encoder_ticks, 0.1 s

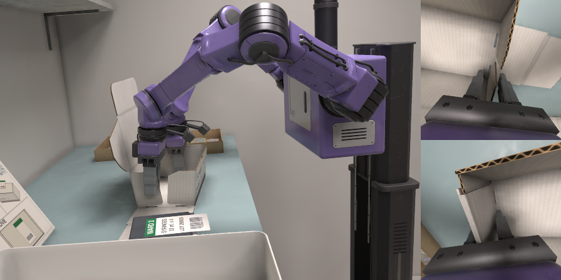R joints 137 -1 30 99 -19 -64 78, 471 -101 28, -4 -20 -98, 19 96 -20, 25. L joints 126 24 43 94 -41 -68 57, 549 139 55, 10 -2 -99, 18 98 0, 34. Torso joints 692. Base. Camera 483 1153 391, -8 -97 -22, -99 10 -7
3604,2037,2388,3177,1835,1318,2932,25,3487,2327,2534,3119,1586,1276,2695,34,692,0,0,2048

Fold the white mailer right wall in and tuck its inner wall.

3600,2025,2386,3169,1840,1303,2938,22,3491,2329,2534,3125,1586,1275,2697,34,692,0,0,2048
